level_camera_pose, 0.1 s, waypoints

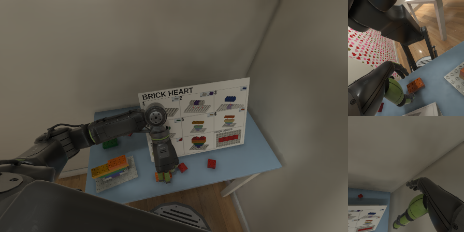R 248 101 441, 0 100 -1, 25 1 97, 96, tips 15 -12 123, 21 106 124, 4 106 125, -13 107 122, -28 104 102. L -44 579 186, 0 100 0, -26 0 97, 50, tips 15 -14 124, 24 -80 125, 6 -79 125, -10 -40 66, -22 -39 59. Base. Camera 651, 0 80 59, 100 0 0
R562525360500600499525501597096t500500500i500500500m500500500r500500500l500500500 L489645296500600500474500597050t500500500i500500500m500500500r500500500l500500500 B500500500

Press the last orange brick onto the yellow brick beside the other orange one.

R562526360 L489649296501600500474500597050t500501500
